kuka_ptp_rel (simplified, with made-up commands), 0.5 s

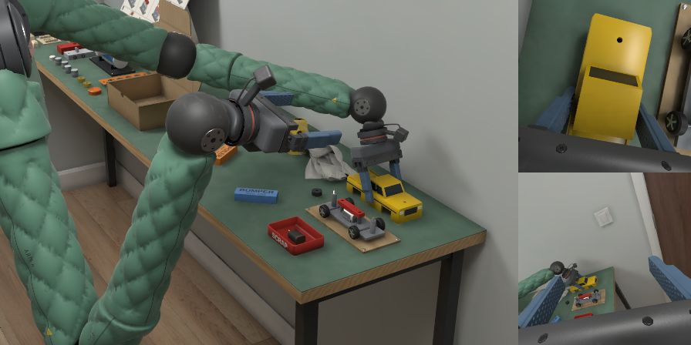R joints 8 16 45 144 -114 88 -3, 537 -465 442, 92 33 -20, 29 -93 -21, 110. L joints 59 21 -72 70 -105 67 -37, 921 0 26, 8 -38 -92, -98 -20 0, 72. Torso joints 824. Base. Camera 71 -1605 935, 29 85 -43, 95 -32 0

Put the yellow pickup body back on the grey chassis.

L: PTP_REL {A1 1.45, A2 1.79, A3 -0.12, A4 7.62, A5 -0.81, A6 2.72, A7 6.41}
L: GRIP(66.6)
